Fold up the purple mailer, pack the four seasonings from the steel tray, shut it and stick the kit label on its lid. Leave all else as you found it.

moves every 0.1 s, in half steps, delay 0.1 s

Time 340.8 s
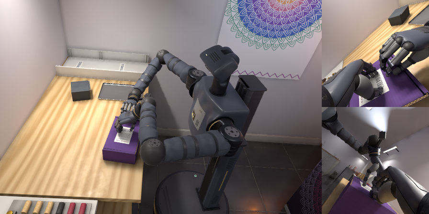C538 R476719500491550414496413451015t515533624i521563625m504563625r487564622l472566610e517679609 L472722483497600501599503489035t518478624i522428625m504429625r487428621l473425609e507667397

Rt499488501 L492512435t498500500i499500501
Rt499488501 L492512440
Rt499488501 L493512451t496501500m499499501
R496506502t499487501 L494510463e517494475
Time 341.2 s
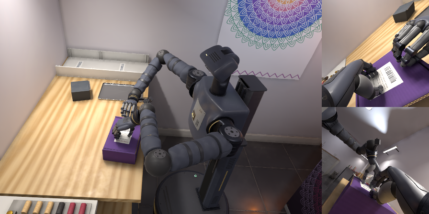C538 R476719500491550414496413451016t515532624i521563625m504563625r487564622l472566610e517679609 L471722472497600502599503489033t518477624i522429626m504428625r487428621l473425609e511668388

R496494502t499487502 L497498479t497501500i499499500m499499500e509490487
R497484503t499487502 L498488490i499499500e505488496
R497488503 L498486496t500501500
Rt499496500 Lm501500500
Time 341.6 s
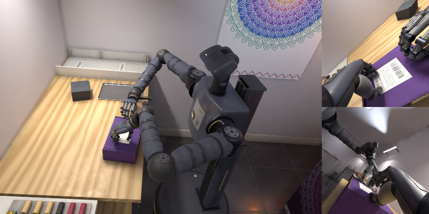C538 R476717500491550414495413450025t515523625i521563625m504563625r487564622l472566610e518678610 L470721467498600501599502489035t514477624i521428626m503427625r487428621l473425609e514666385

R502498499t499500500 Lm501501500
Rt500502500 L500500500
Rt501506499
Rt501508499
